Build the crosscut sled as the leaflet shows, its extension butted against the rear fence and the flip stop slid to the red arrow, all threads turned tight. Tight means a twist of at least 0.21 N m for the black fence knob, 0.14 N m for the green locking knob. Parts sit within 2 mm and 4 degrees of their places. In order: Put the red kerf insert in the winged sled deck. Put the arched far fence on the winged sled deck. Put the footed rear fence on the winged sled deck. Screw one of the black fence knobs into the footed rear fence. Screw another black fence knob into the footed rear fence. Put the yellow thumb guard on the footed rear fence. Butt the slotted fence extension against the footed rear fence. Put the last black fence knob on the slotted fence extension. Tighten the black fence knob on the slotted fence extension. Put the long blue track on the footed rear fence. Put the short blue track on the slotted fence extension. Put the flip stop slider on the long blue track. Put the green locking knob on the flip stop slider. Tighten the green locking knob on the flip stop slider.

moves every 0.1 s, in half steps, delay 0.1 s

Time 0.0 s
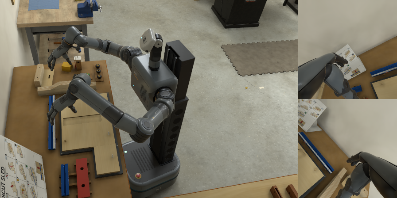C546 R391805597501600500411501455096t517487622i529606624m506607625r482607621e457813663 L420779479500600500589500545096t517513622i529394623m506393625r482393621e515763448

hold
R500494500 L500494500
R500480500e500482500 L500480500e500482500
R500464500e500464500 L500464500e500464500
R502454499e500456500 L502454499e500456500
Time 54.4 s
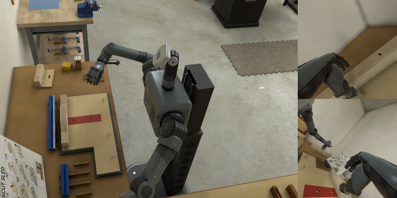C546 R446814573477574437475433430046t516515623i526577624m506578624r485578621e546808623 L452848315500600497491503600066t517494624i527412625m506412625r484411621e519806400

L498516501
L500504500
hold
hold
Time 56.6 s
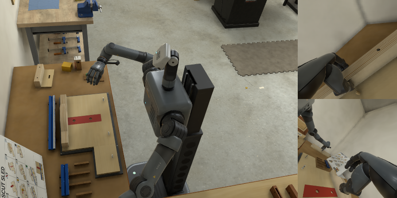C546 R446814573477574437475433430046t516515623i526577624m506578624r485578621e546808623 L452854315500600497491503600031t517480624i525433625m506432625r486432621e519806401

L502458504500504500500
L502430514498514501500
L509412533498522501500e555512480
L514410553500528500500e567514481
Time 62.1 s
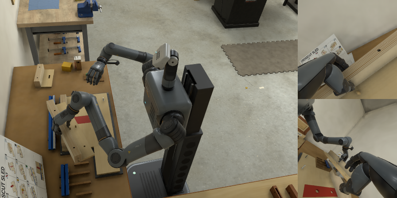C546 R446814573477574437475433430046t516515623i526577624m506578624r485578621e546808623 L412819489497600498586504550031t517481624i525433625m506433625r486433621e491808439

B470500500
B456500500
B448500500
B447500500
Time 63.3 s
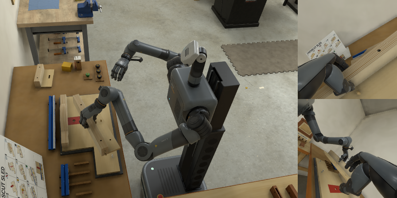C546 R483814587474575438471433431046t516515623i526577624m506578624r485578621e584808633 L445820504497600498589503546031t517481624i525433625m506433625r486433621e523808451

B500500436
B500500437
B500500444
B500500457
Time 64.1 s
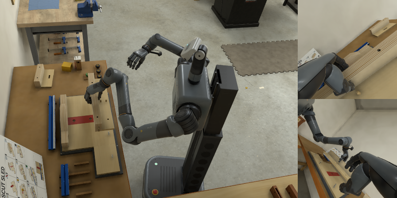C546 R505814614459574447454433442046t516515623i526577624m506578624r485578621e615808631 L446819545496600499598504521031t517481624i525433625m506433625r486433621e506808473

hold
hold
hold
L502510495
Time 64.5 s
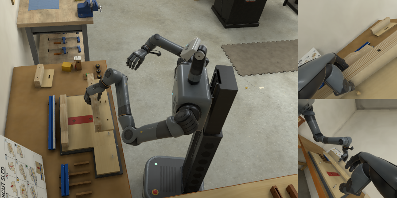C546 R504814614459574447455433441046t516515623i526577624m506578624r485578621e615808631 L446819544496600499598504521031t517481624i525433625m506433625r486433621e506808473

L499530489
L498544486502498499500
L498546487
L499542494499498498500
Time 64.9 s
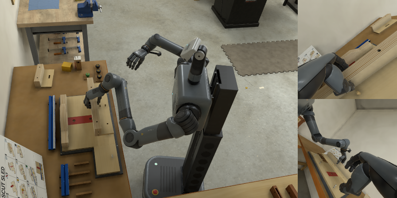C546 R504814613459574447455433441046t516515623i526577624m506578624r485578621e615808631 L445827541496600499597504522031t517481624i525433625m506433625r486433621e508811470

L500530496
L501512497
hold
hold
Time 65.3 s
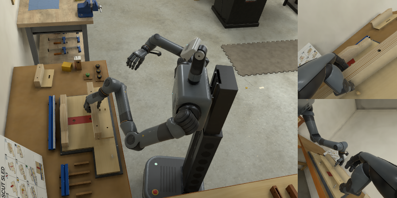C546 R504814614459574447455433441046t516515623i526577624m506578624r485578621e615808631 L445834541497600499597503523031t517481624i525433625m506433625r486433621e510814469

hold
hold
L508504498504502498500
L513516498505504497500r500502500
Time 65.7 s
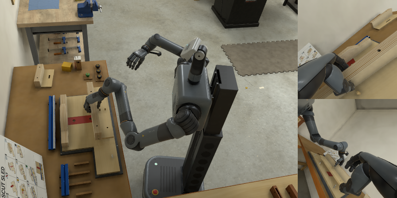C546 R504814614459574447455433441046t516515623i526577624m506578624r485578621e615808631 L445834541497600499597503523031t517481624i525433625m506433625r486433621e510814469

L513518498505504497500
L510512497505502497500
L506504499
L504496500i499515495m500510496r500504499
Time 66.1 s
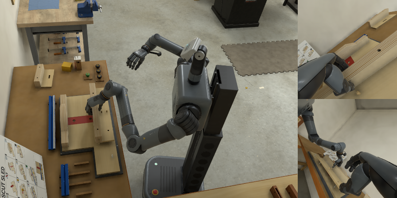C546 R504814614459574447455433441046t516515623i526577624m506578624r485578621e615808631 L447839540498600503598501520031t516481624i525433625m506433625r486432621e513817466

hold
hold
hold
L500494500496500497500
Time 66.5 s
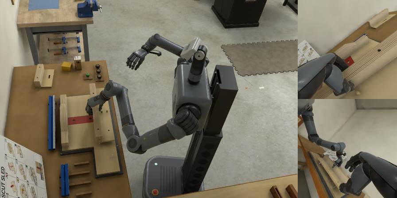C546 R504814614459574447455433441046t516515623i526577624m506578624r485578621e615808631 L448839541498600503598501521031t516481624i525433625m506433625r486433621e513817466

L501494502494500496500
hold
hold
Lt504470491i499516495r500503499
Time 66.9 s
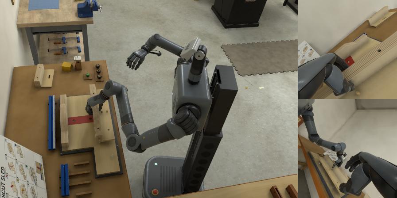C546 R504814614459574447455433441046t516515623i526577624m506578624r485578621e615808631 L448839541500600500598500521031t516481624i525433625m506433625r486433621e512816468

hold
hold
hold
Lt502469491i499517495r500503499
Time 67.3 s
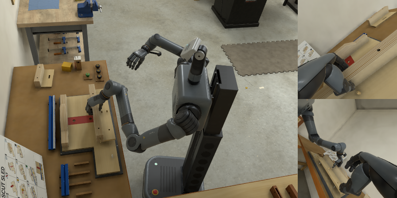C546 R504814614459574447455433441046t516515623i526577624m506578624r485578621e615808631 L447839541500600500598500521031t517481624i525433625m506433625r486433621e512816468

L499494498503500501500
L499496498
L502502499
L503504501
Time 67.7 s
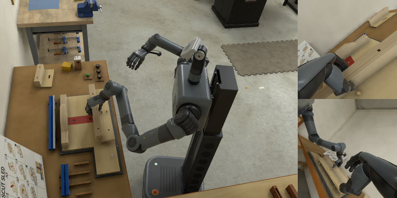C546 R504814614459574447455433441046t516515623i526577624m506578624r485578621e615808631 L447839541499600501598501521031t517481624i525433625m506433625r486433621e513817467

L502504499
L502506499
L502508499t502470492m500509497
L504510498
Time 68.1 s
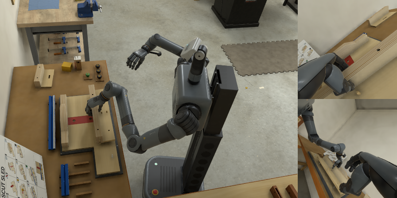C546 R504814614459574447455433441046t516515623i526577624m506578624r485578621e615808631 L447841541499600501598501521031t517480624i525433625m506433625r486433621e513817467

L504512500t503470491i498518494m500510496
L500490500500500500500
hold
hold
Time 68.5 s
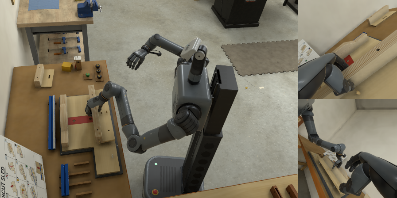C546 R504814614459574447455433441046t516515623i526577624m506578624r485578621e615808631 L447841541500600502598500521031t517479624i525432625m506432625r486432621e513817467

hold
hold
L502496499t503468490i498520493m500512496
L502496499500502500500
L502496499500504500500
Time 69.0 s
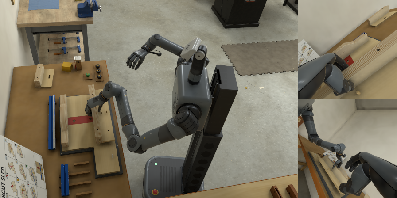C546 R504814614459574447455433441046t516515623i526577624m506578624r485578621e615808631 L447841540500600501598500520031t517479624i525432625m506432625r486432621e513817467

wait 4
Lt502469490i499518494m500510496
L501496502
hold
hold
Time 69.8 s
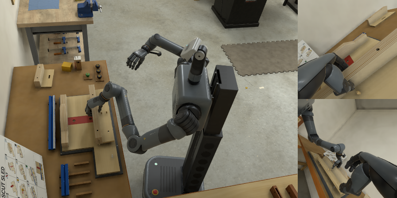C546 R504814613459574447455433441046t516515623i526577624m506578624r485578621e615808631 L447842540499600501598500519031t517480624i525433625m506433625r486433621e513817467

L502496499
L502502499
L500506500t503470491
L501506502
L500504500
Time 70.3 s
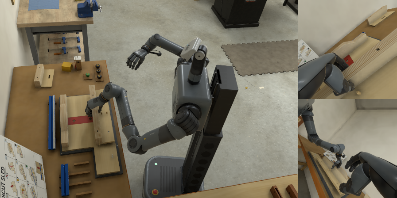C546 R504814614459574447455433441046t516515623i526577624m506578624r485578621e615808631 L447843540500600502598500519031t517480624i525433625m506433625r486433621e514818466

L501504497
L501506497
L500506500
L500506500
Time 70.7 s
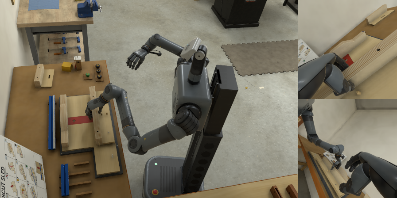C546 R504814614459574447455433441046t516515623i526577624m506578624r485578621e615808631 L447845540500600501598500519031t517480624i525433625m506433625r486433621e514819466

L500506500
L499504498
L501500497
Lt503468490i499518494
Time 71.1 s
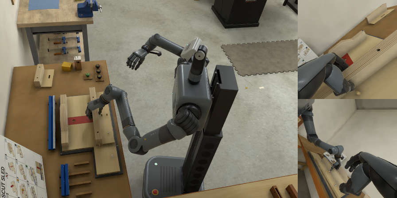C546 R504814614459574447455433441046t516515623i526577624m506578624r485578621e615808631 L447847541499600501598500519031t517480624i525433625m506433625r486433621e515819466

hold
hold
L499502498500500500500t501483497i499510498m500505499r500502500
Lt500501500i500501500m500501500r500501500
Li500499500m500499500r500499500
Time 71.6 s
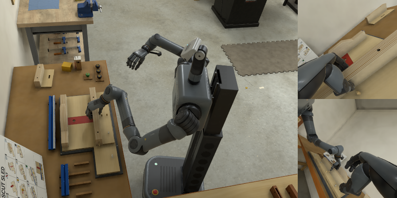C546 R504814614459574447455433441046t516515623i526577624m506578624r485578621e615808631 L447847541499600501598501519031t517481624i525433625m506433625r486433621e515819466

Lt500501500i500498500m500498500r500498500
Li500497500m500497500r500497500
L502498499t500501500i500497500m500497500r500496500
Lt500503499i501493500m500493500r499493500
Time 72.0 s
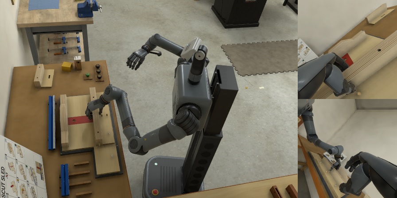C546 R504814614459574447455433441046t516515623i526577624m506578624r485578621e615808631 L447847540499600501598501519036t517484624i525431625m506431625r485432621e515819466

Lt500501500
Lt500498500
L500496500
L500482500t500497500
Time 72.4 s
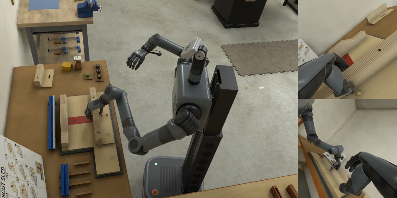C546 R504814614459574447455433441046t516515623i526577624m506578624r485578621e615808631 L447847540499600501598501519044t517485624i526425625m506425625r485425621e515819466

L500468500
L500460500t499497500
L500460500
L500474500
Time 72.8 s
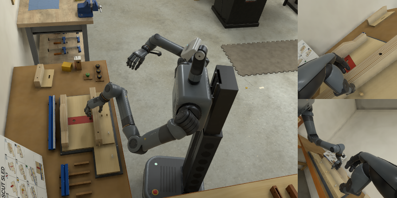C546 R504814614459574447455433441046t516515623i526577624m506578624r485578621e615808631 L447841540499600501598500519043t517484624i526424625m506424625r485425621e514818467

hold
Lt500501500
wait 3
L497502499
hold
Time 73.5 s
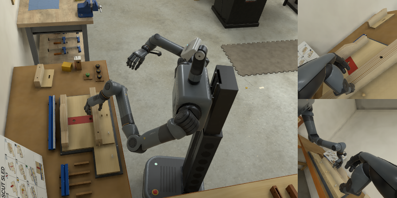C546 R504814614459574447455433441046t516515623i526577624m506578624r485578621e615808631 L447838541499600501598500519041t516482624i526424625m506424625r485425621e513817467

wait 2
Ri500502501
Rt500494501i501508502m500491497r500494498
Rt500484501i501518501m500475481r502478488
Rt501476499i502520499m500468461r502466468
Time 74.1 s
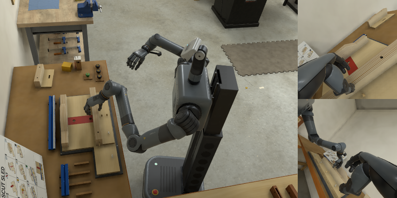C546 R504814614459574447455433441049t516512624i527583626m506572622r485574620e615808631 L447838540499600501598500519041t516482624i526424625m506424625r485425621e513817467

Rt501479497i502519497m500479461r502471454
Rt500486498i501511498m500491474r501484463
Rm500499488r500496481
Rm500499494r500499493
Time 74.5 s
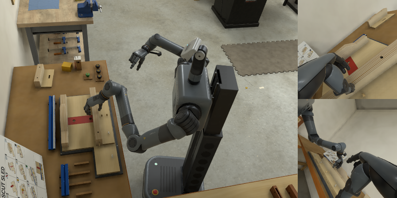C546 R504814614459574447455433441069t517489622i529604624m506545582r487540576e615808631 L447838540499600501598500519041t516482624i526424625m506424625r485425621e513817467

Rm500500496r500501495
R491502504502500499500t500509502i499495501 L499492494499504503500
R476504514504502498500t500515502i499489501 L499478483499510507500
R454508524506502495500t500514502i499489501 L494466465498516510500
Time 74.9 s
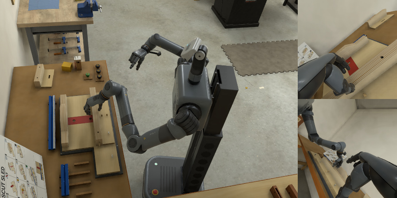C546 R503814614459575448454434441066t517491622i529602625m506544575r487540567e614808631 L447837539498600501599502517041t516482624i526424625m506424625r485425621e513817467

R434514534511504490500i499488500 L491460440497522512500e505492427
R414520543518506487500i499488500 L489458417499528516500e517492401
R402526549521508483500i499489500 L489460399501530517500e536494385
R397532554523510483500t500502498i500496500 L493460388502532519500
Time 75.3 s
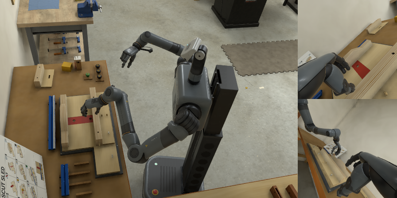C546 R487818623465583456447444436045t517504625i527586625m506544575r487540567e602804640 L444828525487599501599513498041t516482624i526424625m506424625r485425621e515816451

R395536555526510481500t500508499i500495500 L498464385502532519500
R395538555525510479500t500510500 L506466384502532519500
R397540558527512478500t500505500i499491499m500500499r500500499 L515468384504532518500
R401544556527512478500t500499500i500499500m500499500r500499500 L525472386507532519500
